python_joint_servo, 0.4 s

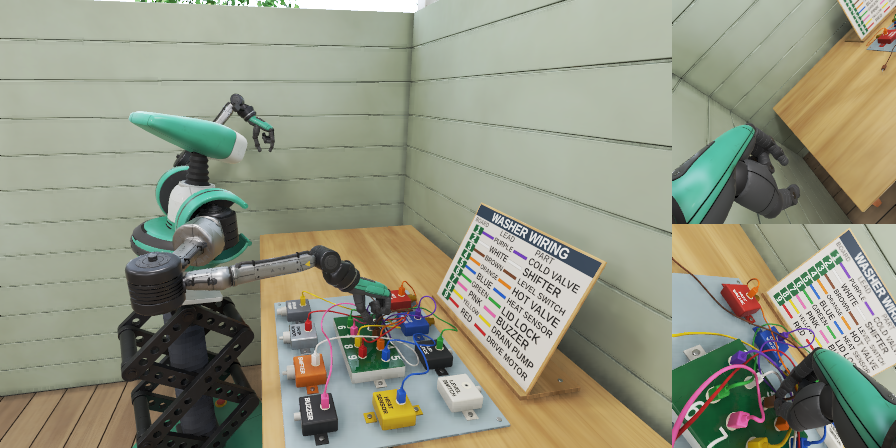R joints 101 132 -92 127 79 -47 -2, 332 -540 78, 9 -19 -98, 99 -4 10, 0, tips 14 40 123, 16 53 125, 6 44 67, -10 41 59, -21 40 54. L joints 134 78 -75 91 109 -102 -8, 422 387 379, 0 -1 -100, -85 52 0, 16, tips 15 -25 124, 16 -68 125, 7 -43 74, -10 -40 65, -21 -39 60. Torso joints 204. Base. Camera -155 -1183 594, 48 82 -32, 86 -51 0
right.servo_j([1.770, 2.305, -1.610, 2.222, 1.381, -0.817, -0.029])
right.gripper.move(0.000)
right.move_thumb(0.014, 0.040, 0.123)
right.move_index(0.016, 0.053, 0.125)
right.move_middle(0.006, 0.044, 0.067)
right.move_ring(-0.010, 0.041, 0.059)
right.move_little(-0.021, 0.040, 0.054)
left.servo_j([2.338, 1.354, -1.301, 1.589, 1.906, -1.773, -0.135])
left.gripper.move(0.016)
left.move_thumb(0.015, -0.025, 0.124)
left.move_index(0.016, -0.068, 0.125)
left.move_middle(0.007, -0.043, 0.074)
left.move_ring(-0.010, -0.040, 0.065)
left.move_little(-0.021, -0.039, 0.060)
torso.move(0.204)
base.move(0.000, 0.000, 0.000)

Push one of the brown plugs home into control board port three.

right.servo_j([1.779, 2.334, -1.684, 2.221, 1.355, -0.714, -0.047])
right.move_thumb(0.016, 0.040, 0.123)
right.move_index(0.017, 0.051, 0.124)
right.move_middle(0.006, 0.044, 0.068)
right.move_little(-0.021, 0.041, 0.054)
left.servo_j([2.338, 1.343, -1.302, 1.586, 1.903, -1.772, -0.129])
left.gripper.move(0.015)
left.move_thumb(0.016, -0.026, 0.124)
left.move_index(0.015, -0.069, 0.125)
left.move_middle(0.006, -0.043, 0.074)
